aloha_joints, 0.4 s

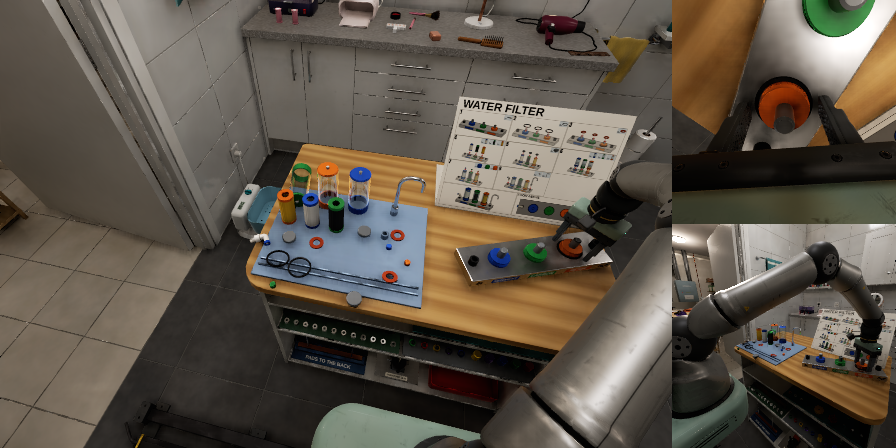R joints 36 56 14 69 -14 57 20, 614 -306 42, -1 0 -100, 64 77 0, 69. Torso joints 505. Base. Camera 8 167 712, 63 14 -77, 22 -98 0
[0.623, 0.984, 0.243, 1.205, -0.241, 0.989, 0.346, 0.62, 0.505, 0.000, 0.000, 0.000]

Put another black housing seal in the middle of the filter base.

[0.634, 0.950, 0.264, 1.207, -0.250, 1.024, 0.335, 0.63, 0.506, 0.000, 0.000, 0.000]
